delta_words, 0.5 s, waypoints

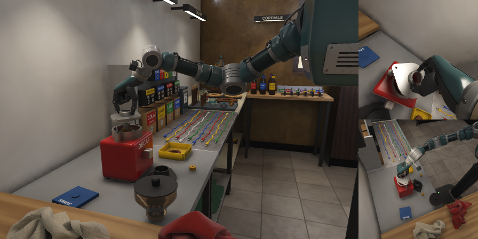R -201 201 933, -1 100 -1, -95 -1 32, 25, tips 16 19 124, 16 73 125, 6 45 63, -10 42 56, -22 42 51. Base. Camera 1167, 0 25 97, 100 1 0

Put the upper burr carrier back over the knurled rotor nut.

R right 1 down 8 near 2 tipaway 0 close 15t500517497i501484496m500500500r500500500l500500500 B500500500
